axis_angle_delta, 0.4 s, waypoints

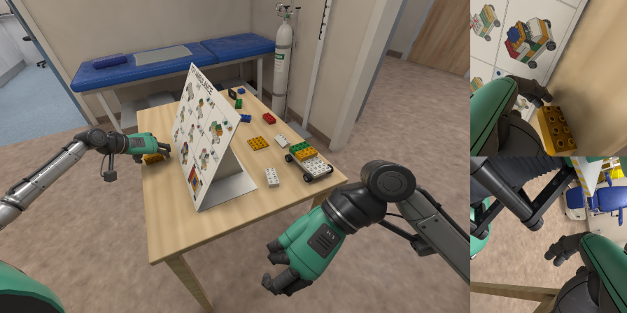R 331 20 88, 14 45 -88, -96 30 0, 76, tips 15 1 124, 24 92 125, 6 92 125, -10 40 66, -21 39 60. L 557 511 25, 38 33 -86, -65 76 0, 79, tips 15 0 125, 24 -94 126, 6 -94 126, -10 -40 66, -22 -39 59. Base. Head 20 32. Camera 174 31 489, 68 29 -68, 33 -94 -7

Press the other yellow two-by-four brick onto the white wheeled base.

right position: 0.0 0.0 0.0; gripper: 7.6; thumb: 0.0 0.0 0.0; index: 0.0 0.0 0.0; middle: 0.0 0.1 0.0; ring: 0.0 0.0 0.0; little: 0.0 0.0 -0.1
left position: -0.3 -0.1 0.4; rotation: 0.63 -0.77 -0.03 24.8; gripper: 8.0; thumb: 0.0 0.0 0.0; index: 0.0 0.0 0.0; middle: 0.0 0.0 0.0; ring: 0.0 0.0 0.0; little: 0.0 0.0 0.0
base: 0.0 0.0 0.0
head: -0.2 0.1
